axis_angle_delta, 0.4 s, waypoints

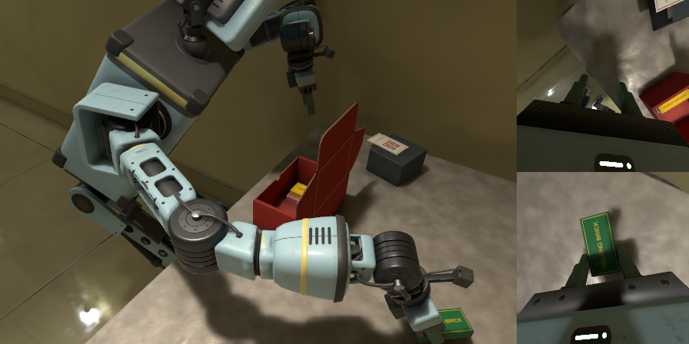R 738 -431 53, 46 17 -87, 34 -94 0, 49. L 427 153 151, 22 9 -97, 34 -94 0, 53. Base. Camera 537 -925 727, -19 77 -61, 97 24 0

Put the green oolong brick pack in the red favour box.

right position: -14.2 -0.3 3.0; rotation: -0.02 0.76 -0.65 15.1; gripper: 3.8
left position: 0.0 0.0 0.0
base: 0.0 0.0 0.0
